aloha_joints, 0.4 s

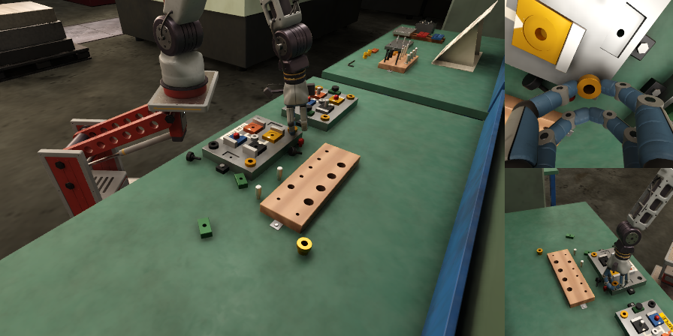R joints 37 27 123 15 22 -135, 681 -273 50, 17 -1 -98, 10 99 1, 22, tips 19 -18 145, 18 20 146, -18 4 141, -18 -5 140. Torso joints 414. Base. Camera 553 -1070 503, -1 79 -61, 100 3 2
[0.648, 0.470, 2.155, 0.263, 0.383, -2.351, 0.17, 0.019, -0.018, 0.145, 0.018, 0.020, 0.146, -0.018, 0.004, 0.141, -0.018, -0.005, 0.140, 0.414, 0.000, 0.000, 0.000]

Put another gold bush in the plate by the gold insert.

[0.647, 0.476, 2.156, 0.265, 0.375, -2.350, 0.07, 0.019, -0.015, 0.144, 0.018, 0.014, 0.145, -0.018, 0.000, 0.139, -0.018, -0.001, 0.139, 0.414, 0.000, 0.000, 0.000]
